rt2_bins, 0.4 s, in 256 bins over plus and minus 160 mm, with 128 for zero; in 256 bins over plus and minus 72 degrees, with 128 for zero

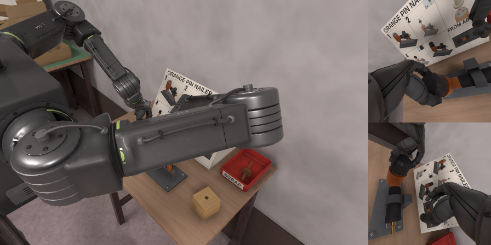R 482 -29 217, 1 0 -100, 64 77 1, 31, tips 12 18 104, 20 61 105, 5 61 105, -8 34 55, -18 33 50. L 433 122 195, -24 -9 -97, -89 -37 26, 54, tips 13 -7 105, 20 -74 106, 5 -73 105, -8 -33 51, -17 -33 46. Base. Camera 32 -501 795, 55 55 -63, 71 -70 1

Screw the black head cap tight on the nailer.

0 128 128 128 128 128 128 159 128 128 128 128 128 128 128 128 128 128 128 128 128 128 128 127 128 127 128 128 37 132 128 128 128 128 128 128 128 128 128 128 128 126 128 127 126 128 128 128
